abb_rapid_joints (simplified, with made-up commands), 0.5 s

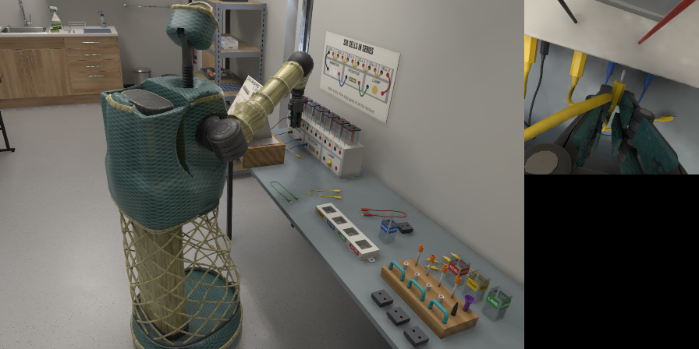R joints 117 -7 38 65 -37 -60 66, 877 154 147, 4 -1 -100, -35 -94 -1, 12. Torso joints 629. Base. Camera -793 -1291 957, 62 63 -46, 73 -68 5
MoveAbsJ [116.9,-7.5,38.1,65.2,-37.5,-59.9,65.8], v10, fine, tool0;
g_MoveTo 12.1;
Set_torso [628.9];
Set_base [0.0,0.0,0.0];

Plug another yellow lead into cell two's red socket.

MoveAbsJ [115.4,-7.6,37.7,61.7,-37.2,-61.2,63.8], v40, fine, tool0;
g_MoveTo 6.4;
Set_base [0.1,0.0,0.0];
